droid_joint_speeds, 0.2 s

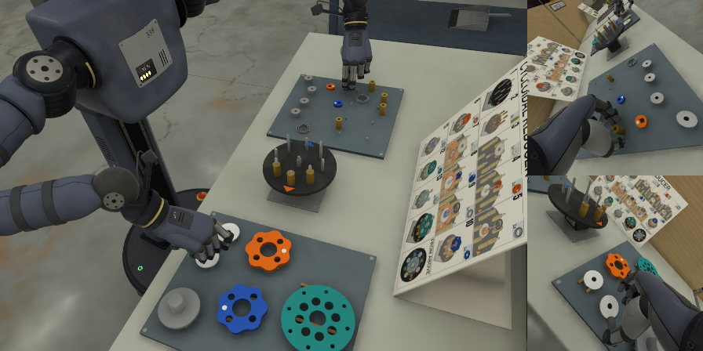R joints 57 82 -65 128 67 -53 25, 449 -285 33, 0 0 -100, 90 43 0, 32, tips 15 15 108, 16 79 109, 6 43 75, -10 40 66, -22 39 60. L joints 64 78 -69 101 112 -61 -51, 477 349 26, 0 0 -100, -43 90 0, 25, tips 15 -27 124, 23 -67 125, 6 -67 126, -10 -40 66, -21 -39 59. Torso joints 641. Base. Camera 830 -571 707, -41 55 -73, 85 51 -9

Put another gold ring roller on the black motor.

[0.00, 0.00, 0.00, 0.00, 0.00, 0.00, 0.00, 0.67, 0.000, 0.000, 0.000, 0.000, 0.000, 0.000, 0.000, 0.000, 0.000, 0.000, 0.000, 0.000, 0.000, 0.000, 0.000, 0.00, 0.00, 0.00, 0.00, 0.00, 0.00, 0.00, 0.82, -0.001, -0.024, 0.000, 0.000, 0.020, 0.000, 0.000, 0.028, 0.000, 0.000, 0.000, 0.000, 0.000, 0.000, 0.000, 0.000, 0.000, 0.000, 0.00]
